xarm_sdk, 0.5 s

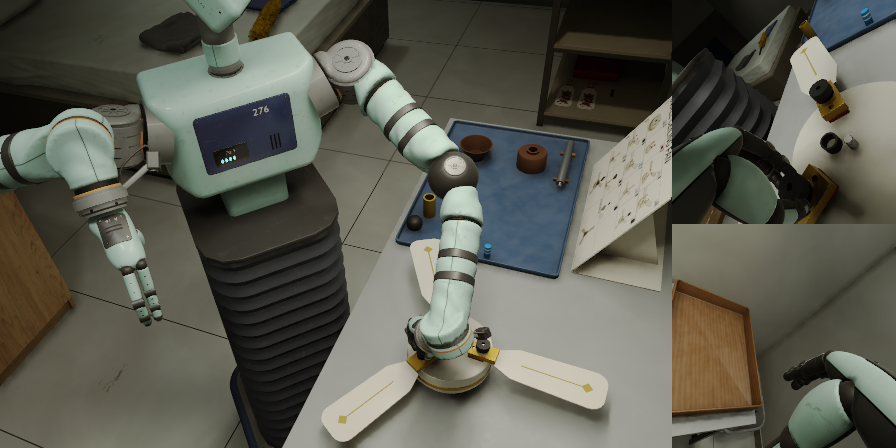R 471 -241 1336, 0 0 -100, 100 0 0, 81, tips 13 -10 103, 18 89 104, 3 90 105. L 437 184 902, 0 -1 -100, 100 4 0, 19, tips 13 -24 104, 18 -56 105, 4 -54 104. Base. Camera 1104 -167 1938, -71 22 -67, 38 92 -10
right.set_servo_cartesian([471.2, -240.8, 1335.9, 179.9, 0.0, 90.0])
right.set_gripper_position(850)
right.move_thumb(12.6, -10.3, 103.3)
right.move_index(17.8, 89.0, 104.3)
right.move_middle(3.4, 89.6, 105.3)
left.set_servo_cartesian([437.0, 184.0, 902.0, -179.8, 0.5, 92.5])
left.set_gripper_position(198)
left.move_thumb(13.1, -23.7, 103.9)
left.move_index(18.0, -56.0, 105.3)
left.move_middle(3.5, -54.1, 104.1)
base.move(0.0, 0.0, 0.0)

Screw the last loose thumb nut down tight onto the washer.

right.set_servo_cartesian([471.2, -240.9, 1335.9, 179.9, 0.0, 90.0])
left.set_servo_cartesian([436.8, 184.0, 900.7, -179.8, -0.1, 29.3])
left.set_gripper_position(46)
left.move_thumb(13.8, -35.5, 100.8)
left.move_index(17.0, -46.0, 102.3)
left.move_middle(3.5, -52.1, 104.1)
base.move(0.1, -0.1, 0.0)
